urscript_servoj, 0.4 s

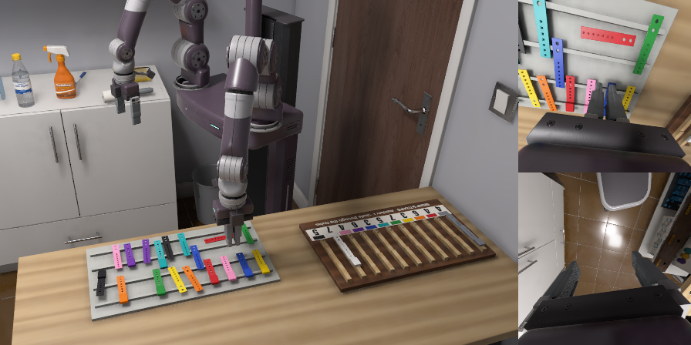R joints 3 -2 28 127 -1 26 -2, 309 -202 178, 0 -1 -100, 0 100 -1, 94. L joints 38 33 26 98 -1 23 31, 357 427 69, 0 1 -100, -93 38 1, 11. Torso joints 719. Base. Camera 1026 1266 950, -57 -63 -53, -76 65 3
servoj([0.0510, -0.0397, 0.4927, 2.2243, -0.0108, 0.4581, -0.0406]) # right
rq_move(0) # right
servoj([0.6704, 0.5767, 0.4452, 1.7177, -0.0250, 0.3967, 0.5372]) # left
rq_move(226) # left
set_torso([0.719])
set_base([0.000, 0.000, 0.0000])

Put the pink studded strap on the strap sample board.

servoj([0.0521, -0.0388, 0.4929, 2.2236, -0.0084, 0.4582, -0.0438]) # right
servoj([0.4251, 0.6782, 0.3868, 1.5706, -0.0040, 0.4979, 0.7632]) # left
set_base([0.000, 0.000, 0.0001])
